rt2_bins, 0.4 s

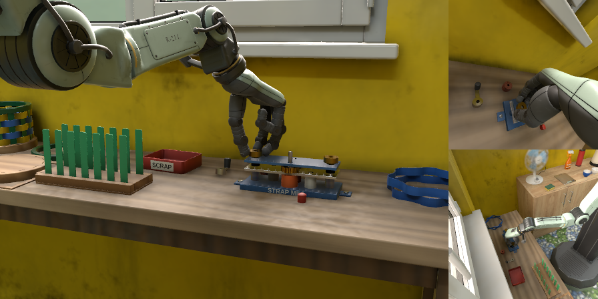R 621 -314 79, 1 0 -100, 57 -82 1, 18, tips 22 35 148, 31 69 149, 8 76 150, -13 52 68. Camera -351 -340 304, 97 9 -23, 9 -100 0

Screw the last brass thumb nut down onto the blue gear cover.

0 128 128 128 128 128 128 207 128 125 128 128 132 128 128 131 128 128 128 128
